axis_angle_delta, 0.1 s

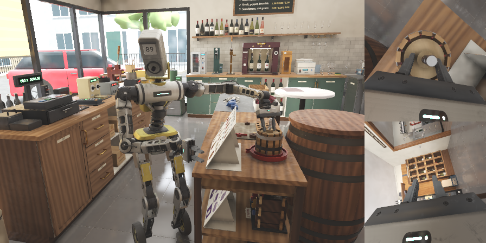R 565 11 143, 98 19 0, 0 1 -100, 35. L 463 532 168, 46 -12 -88, -23 -97 0, 52. Base. Camera 1538 -542 645, -87 41 -28, 43 90 -2

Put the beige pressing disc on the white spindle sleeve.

right position: 0.0 0.0 0.0
left position: 0.0 0.0 0.0; rotation: -0.06 1.00 0.04 0.1; gripper: 5.4
base: 0.0 0.0 0.0
